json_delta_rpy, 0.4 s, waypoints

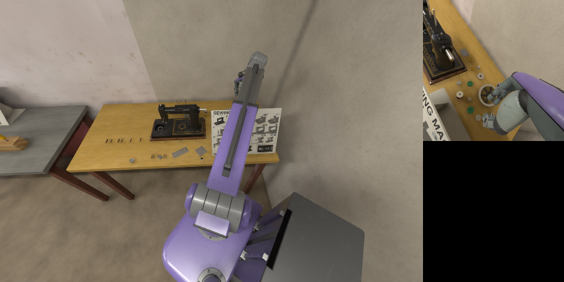R 302 -620 1103, -18 18 -97, 86 -45 -25, 26, tips 15 25 122, 24 67 123, 6 66 123, -9 31 78, -19 33 71. Base. Head -55 53. Camera -3 108 1669, 34 -49 -80, -82 -57 0

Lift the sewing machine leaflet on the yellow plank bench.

{"arm": {"position": {"x": -64.6, "y": 27.0, "z": -6.1}, "rotation": {"roll": 4.2, "pitch": 14.8, "yaw": -21.2}, "grip": 0.23, "thumb": {"thumb_x": 0.1, "thumb_y": 4.6, "thumb_z": -0.4}, "index": {"index_x": 0.0, "index_y": -1.2, "index_z": -0.2}, "middle": {"middle_x": 0.5, "middle_y": -0.2, "middle_z": -0.1}, "ring": {"ring_x": -0.1, "ring_y": -0.1, "ring_z": -0.4}, "little": {"little_x": 0.8, "little_y": 0.1, "little_z": -0.5}}}
